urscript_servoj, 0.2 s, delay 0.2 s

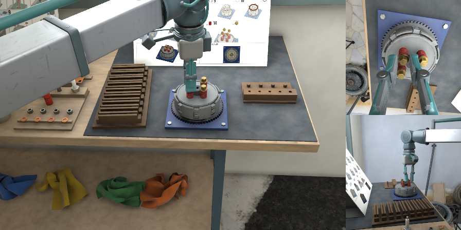R joints 40 90 155 155 0 -91 -140, 644 -489 105, 0 1 -100, 98 18 0, 20. Torso joints 640. Base. Camera -12 -528 581, 74 10 -66, 9 -99 -5
servoj([0.6902, 1.5769, 0.155, 0.155, 0.0046, -1.5831, -2.4434])
rq_move(202)
set_torso([0.640])
set_base([0.000, 0.000, 0.0000])

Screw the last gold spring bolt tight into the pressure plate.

servoj([0.6903, 1.5769, 0.155, 0.155, 0.0043, -1.5830, -2.4653])
rq_move(255)
